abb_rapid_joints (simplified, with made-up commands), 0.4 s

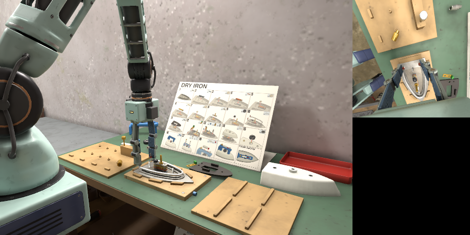R joints 20 30 38 123 -31 37 -53, 416 83 899, -1 -1 -100, 100 5 -1, 57. Torso joints 369. Base. Camera -108 -480 1204, 75 62 -23, 63 -78 -2
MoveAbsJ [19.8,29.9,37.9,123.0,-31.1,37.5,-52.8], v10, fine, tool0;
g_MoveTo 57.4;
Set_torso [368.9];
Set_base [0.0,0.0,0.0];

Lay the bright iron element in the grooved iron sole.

MoveAbsJ [19.2,30.3,37.3,123.0,-31.5,37.0,-51.9], v10, fine, tool0;
g_MoveTo 48.3;
